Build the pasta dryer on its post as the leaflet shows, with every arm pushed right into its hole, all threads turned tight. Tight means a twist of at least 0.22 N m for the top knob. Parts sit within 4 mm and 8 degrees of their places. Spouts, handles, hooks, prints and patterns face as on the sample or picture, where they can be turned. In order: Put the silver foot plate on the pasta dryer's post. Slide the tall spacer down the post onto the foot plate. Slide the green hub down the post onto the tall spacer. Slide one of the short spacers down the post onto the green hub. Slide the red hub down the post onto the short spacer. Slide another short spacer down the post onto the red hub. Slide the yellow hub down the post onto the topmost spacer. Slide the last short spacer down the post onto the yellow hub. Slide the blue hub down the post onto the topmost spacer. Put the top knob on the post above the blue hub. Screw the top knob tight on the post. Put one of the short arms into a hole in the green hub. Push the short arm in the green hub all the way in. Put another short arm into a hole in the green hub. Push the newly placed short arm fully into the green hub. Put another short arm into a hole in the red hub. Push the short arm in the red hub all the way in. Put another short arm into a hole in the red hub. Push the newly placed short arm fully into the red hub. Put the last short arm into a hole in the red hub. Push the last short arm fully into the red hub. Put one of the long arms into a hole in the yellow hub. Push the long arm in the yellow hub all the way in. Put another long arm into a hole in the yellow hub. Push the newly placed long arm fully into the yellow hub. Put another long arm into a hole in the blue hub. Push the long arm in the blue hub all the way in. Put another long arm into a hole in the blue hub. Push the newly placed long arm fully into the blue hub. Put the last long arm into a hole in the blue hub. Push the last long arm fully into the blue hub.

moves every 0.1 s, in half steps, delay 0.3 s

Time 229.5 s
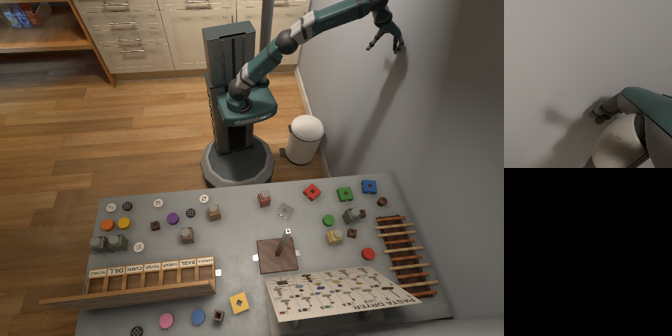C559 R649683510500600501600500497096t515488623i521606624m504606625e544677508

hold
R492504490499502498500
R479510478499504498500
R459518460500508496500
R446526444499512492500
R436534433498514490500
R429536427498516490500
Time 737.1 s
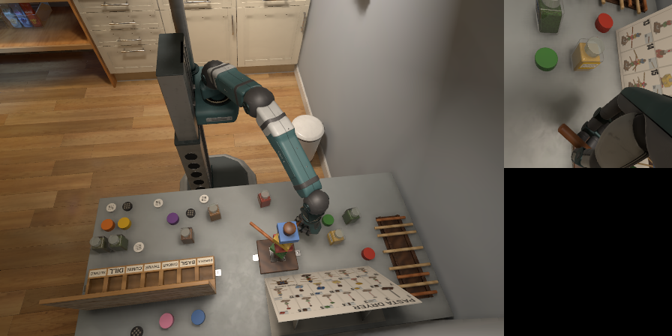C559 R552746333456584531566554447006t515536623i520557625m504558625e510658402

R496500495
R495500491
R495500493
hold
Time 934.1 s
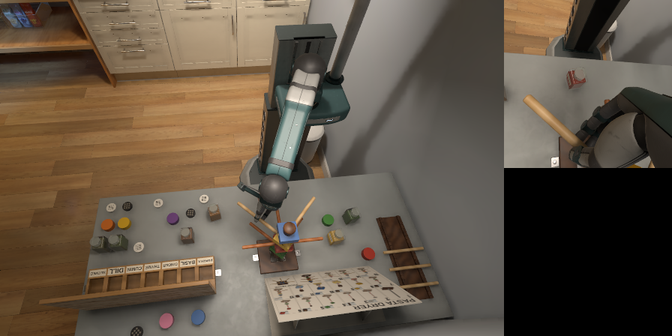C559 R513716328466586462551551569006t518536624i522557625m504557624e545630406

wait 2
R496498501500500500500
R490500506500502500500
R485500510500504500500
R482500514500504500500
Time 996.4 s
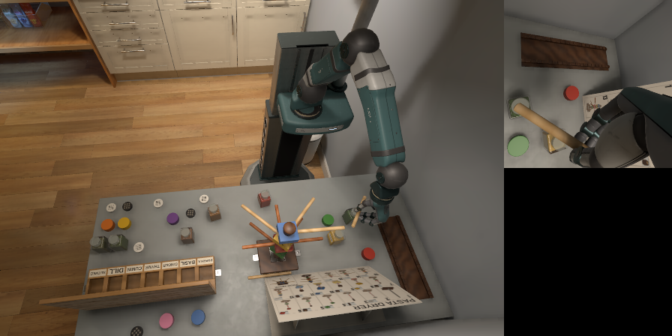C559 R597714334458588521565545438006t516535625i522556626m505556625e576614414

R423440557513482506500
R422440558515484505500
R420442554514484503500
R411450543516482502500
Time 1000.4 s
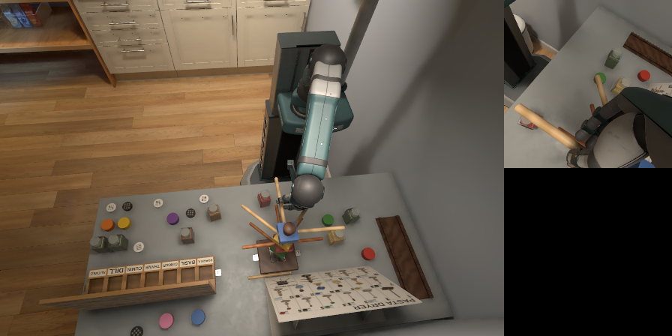C559 R532702335443580518582556510015t519531625i522562627m504561625e555621403

Rt499501500
Ri500499500
hold
hold
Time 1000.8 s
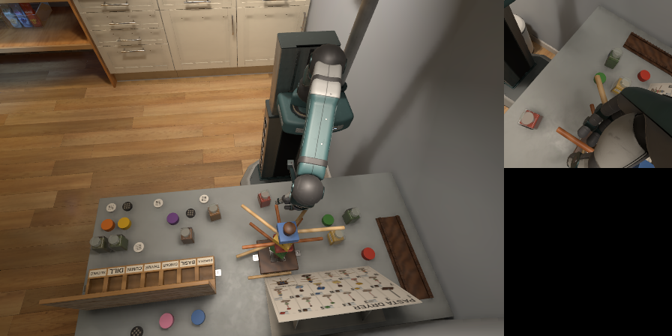C559 R532702335443580518582556510021t516529625i521565626m504564625e555621403

hold
hold
hold
hold
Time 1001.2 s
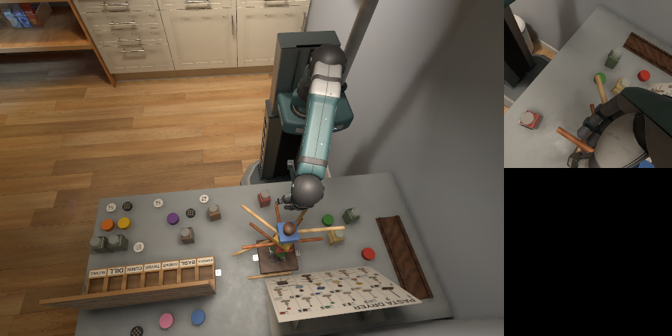C559 R531702335443580518582556510020t515529625i521564626m504564625e555621403

hold
hold
hold
hold
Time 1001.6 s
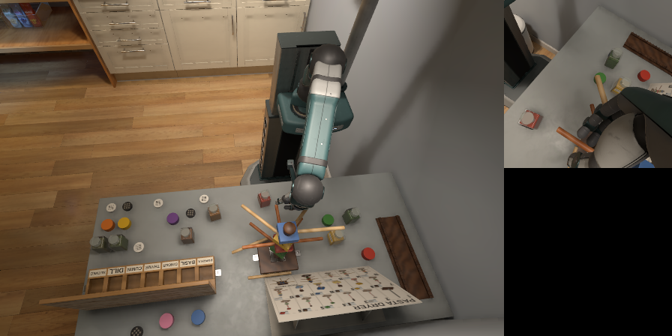C559 R531702335443580518582556510020t515529625i521564626m504564625e555621403

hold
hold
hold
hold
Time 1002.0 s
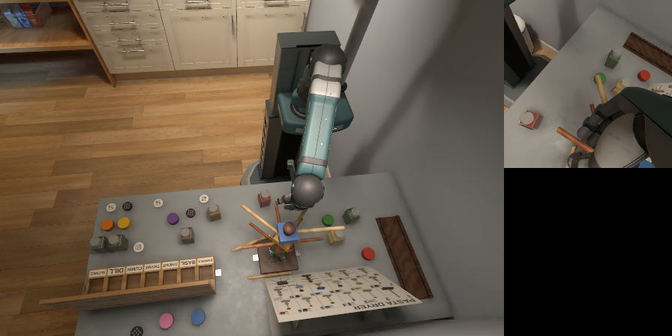C559 R531702335443580518582556510020t515529625i521564626m504564625e555621403

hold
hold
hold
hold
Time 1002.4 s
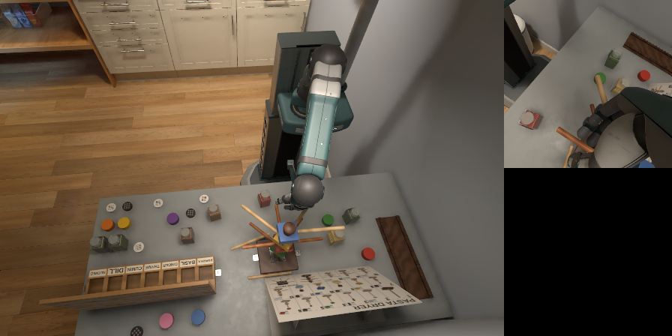C559 R531702335443580518582556510020t515529625i521564626m504564625e555621403

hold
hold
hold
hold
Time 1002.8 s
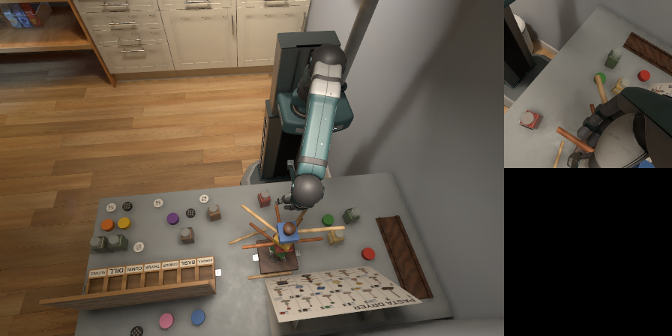C559 R531702335443580518582556510020t515529625i521564626m504564625e555621403

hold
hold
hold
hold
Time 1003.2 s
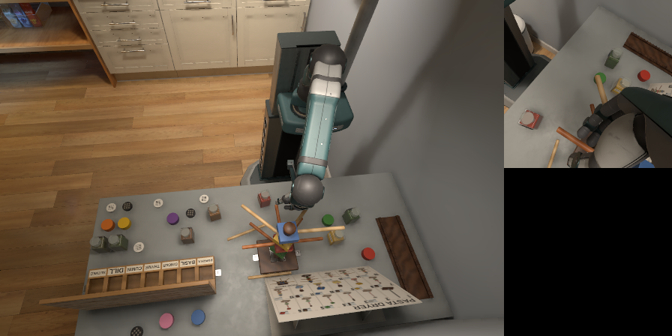C559 R531702335443580518582556510020t515529625i521564626m504564625e555621403

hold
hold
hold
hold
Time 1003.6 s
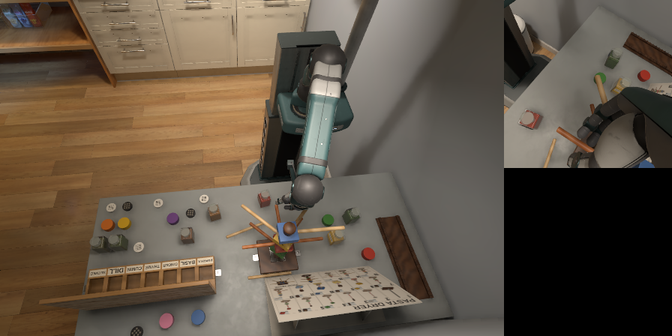C559 R531702335443580518582556510020t515529625i521564626m504564625e555621403

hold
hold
Rt500501500i500499500m501499500
hold
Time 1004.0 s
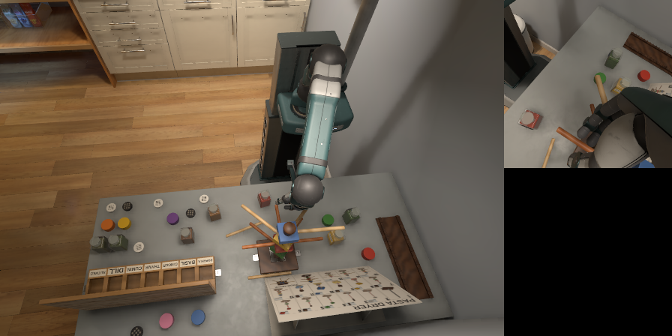C559 R531702335443580518582556510020t515529625i521564626m504564625e555621403

hold
R500492504500502500500
R499482509
R498472516
R497466520500502500500
R497466520
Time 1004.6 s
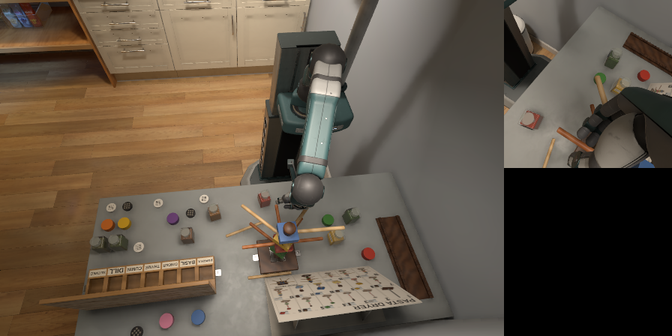C559 R531701336443580518582556509018t516530625i521563626m505564625e555621404

R498474516
R499484509
hold
hold
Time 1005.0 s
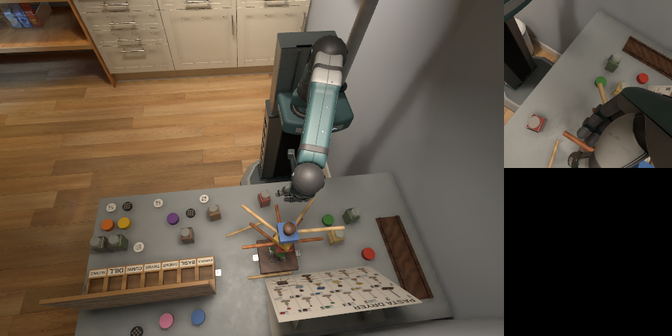C559 R531694339444580519582556508018t516530625i521563626m505564625e556618408

hold
Ri500501500
Rt499494501i499508502m500495496
Rt499480502i497521502m500483482
Rt499466501i496535500m501481466
Rt500465498i495533497m502486457
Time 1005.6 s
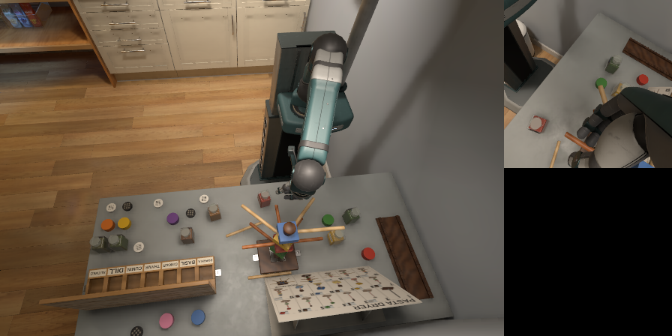C559 R531693340444580519582556508019t516530625i521564626m505563625e556617409

Rt501475496m502498470
Rt501488497i498509497m500500484
Rm500500495
Rm500499497
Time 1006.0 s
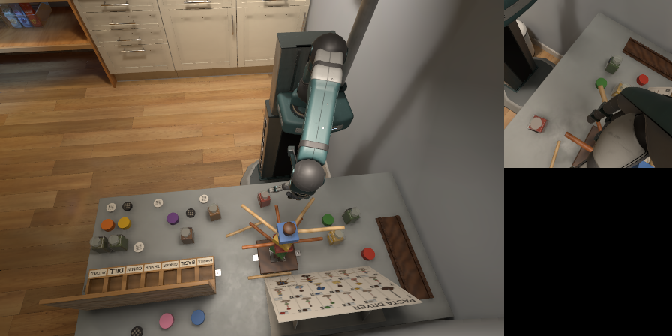C559 R531693340444580519582556508061t515495625i517600626m506543584e556617409

hold
B498500500
B488500499
B475500499
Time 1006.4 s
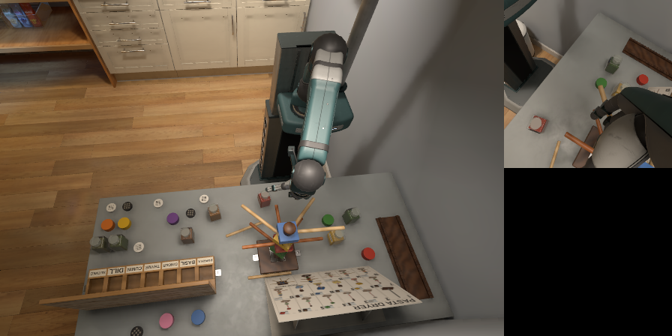C559 R531693340444580519582556508072t515488623i516606624m506543575e556617409

B467500498
B471500498
B484500498
B496500495
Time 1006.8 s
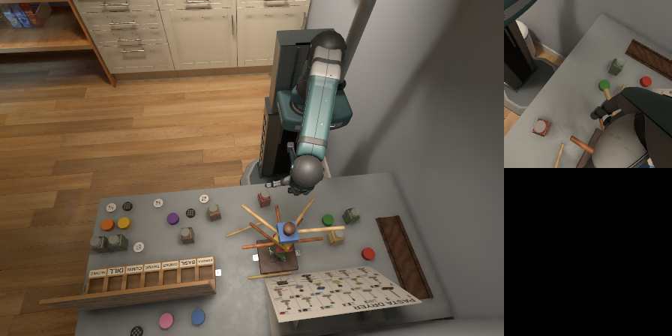C559 R530693346444580519582556509072t515488623i516606624m506543574e555617414

B501500491
B501500484
B500500477
B500500469
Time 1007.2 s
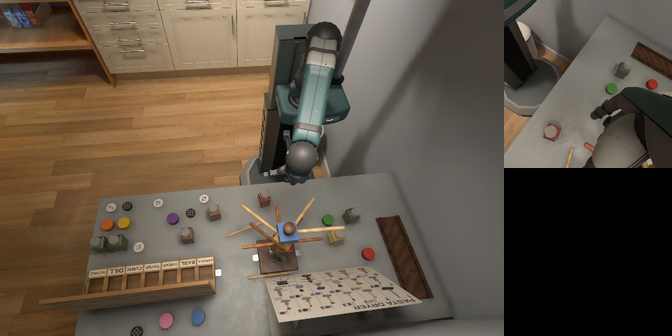C559 R528693353444580520583556507072t515488623i516606624m506543574e554617422

R497500499 B500500462
B500500455
B500500450
B500500444
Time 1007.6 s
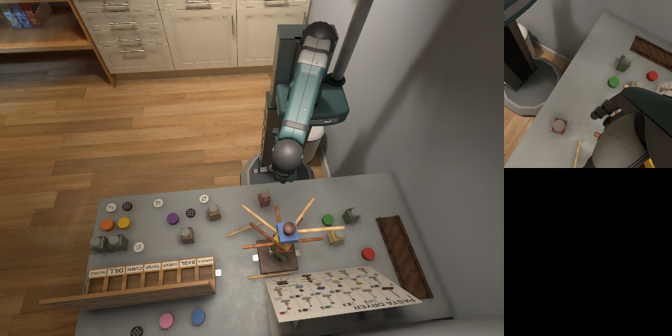C559 R519693355445580524583556502072t515488623i516606624m506543574e550617422

B500500438
R498500501 B500500432
R498500501500502500500 B500500427
B500500424
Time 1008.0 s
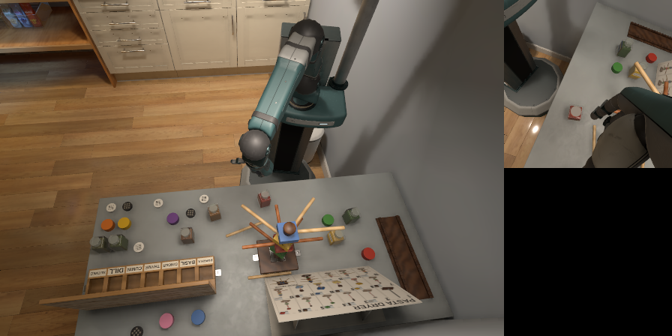C559 R501693363449580531582556489072t515488623i516606624m506543574e542617424

B500500421
B500500417
R501500502 B500500414
B500500412
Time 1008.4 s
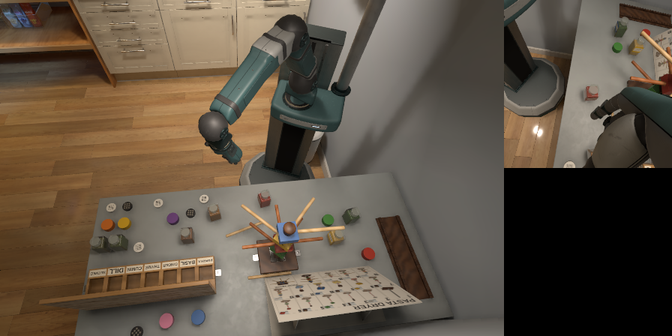C559 R478693379457580542578556472072t515488623i516606624m506543574e531617429

B500500411
R500500500 B500500410
B500500411
B500500411
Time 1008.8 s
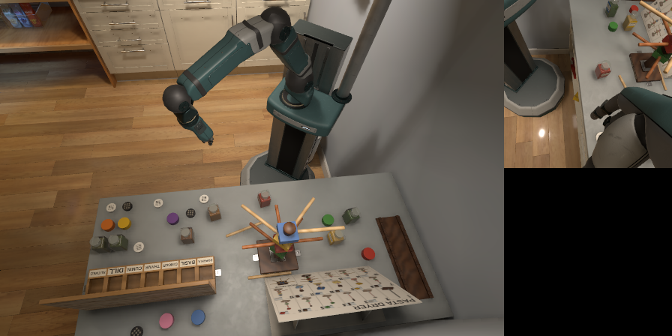C559 R456693403469580551569556454072t515488623i516606624m506543574e520617438

B499500411
B499500413
B500500415
B500500418
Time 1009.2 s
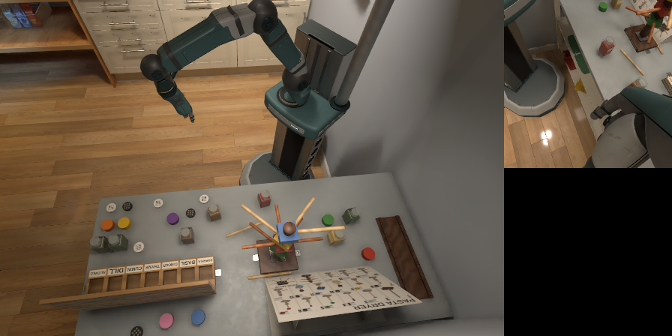C559 R440693432483580557555556438072t515488623i516606624m506543574e511617451

B500500422
B500500425
B500500430
B500500434
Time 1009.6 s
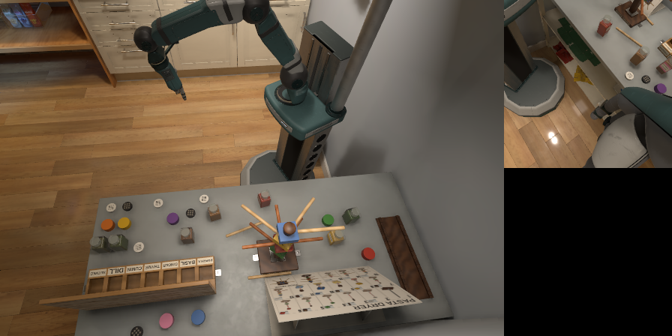C559 R432693463497580560538556426072t515488623i516606624m506543574e506617464

B500500440
B500500446
R499500498 B500500452
B500500458
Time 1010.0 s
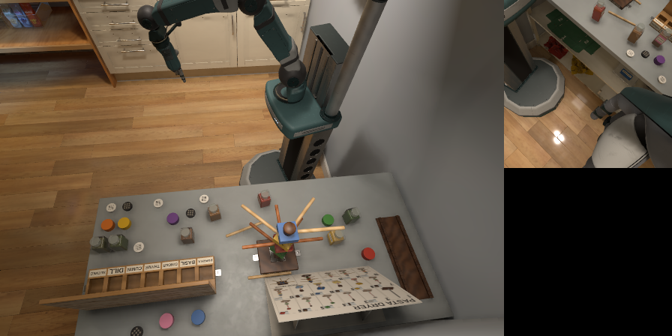C559 R431693489509580559523556420072t515488623i516606624m506543574e504617476

B500500464
R499500498 B500500471
B500500478
R501500497500498500500 B500500486
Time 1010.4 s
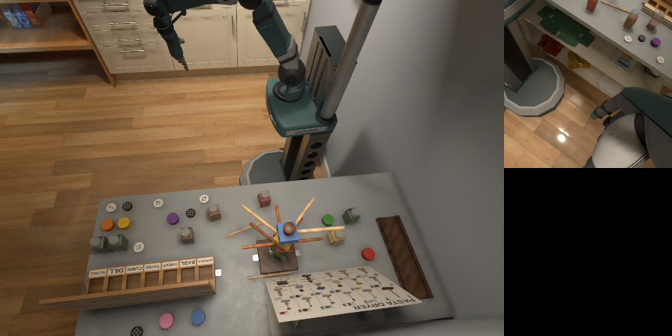C559 R433693505516580557513556418072t515488623i516606624m506543574e504617484

R501500497 B500500493
B502500498
R499498498 B508500500
B517500501
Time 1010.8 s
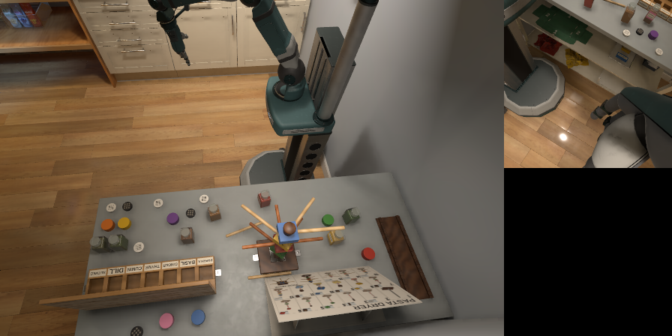C559 R435693514519580556508556417072t515488623i516606624m506543574e504617488

B526500501
B533500501
B540500500
B547500500
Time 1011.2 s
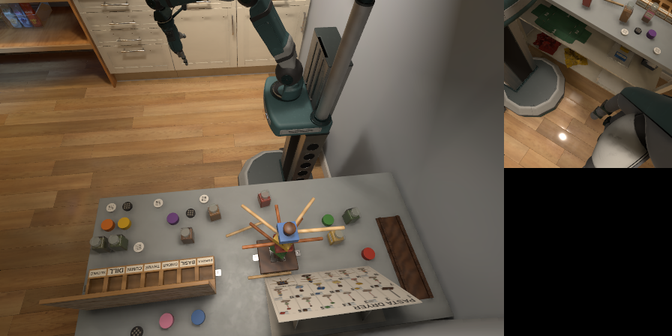C559 R433693513519580556508556417072t515488623i516606624m506543574e501617488

B554500500
B560500500
B564500500
B568500500
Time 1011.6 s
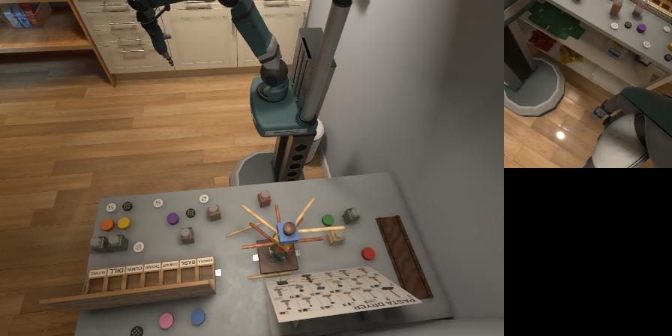C559 R414693511519580556508556417072t515488623i516606624m506543574e486617486

B572500500
B574500500
B575500500
B576500500
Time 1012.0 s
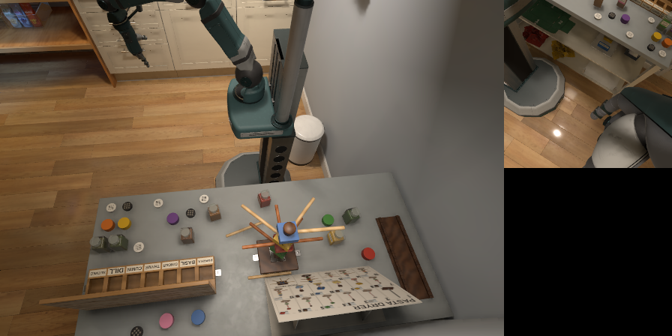C559 R388693508519580556508556417072t515488623i516606624m506543574e460617484

B576500499
B575500499
B572500500
B569500500
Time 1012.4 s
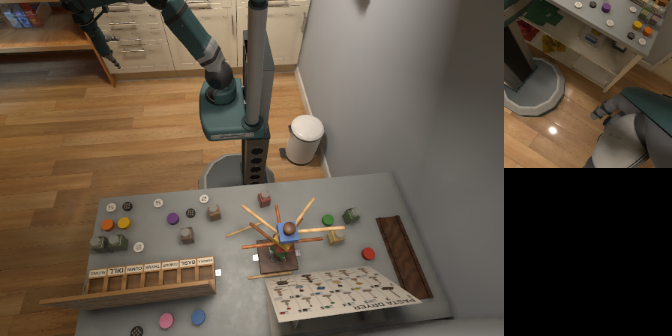C559 R357693505519580556508556417072t515488623i516606624m506543574e429617480

B564500500
B560500499
B554500500
B548500500
